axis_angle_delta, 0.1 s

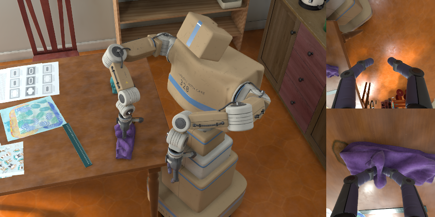R 384 -194 809, -5 -19 -98, 65 74 -17, 2, tips 0 -11 145, 0 8 144. L 450 205 935, 8 -3 -100, 49 87 1, 30, tips 0 24 146, 0 -23 147. Base. Camera 1105 828 2265, -48 -50 -72, -73 69 1

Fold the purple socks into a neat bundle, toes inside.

right position: 0.0 0.0 0.0; gripper: 4.7; thumb: 0.0 -2.3 0.1; index: 0.0 2.5 0.3
left position: 0.0 0.0 0.0; gripper: 3.0; thumb: 0.0 0.1 0.0; index: 0.0 0.0 0.0
base: 0.0 0.0 0.0
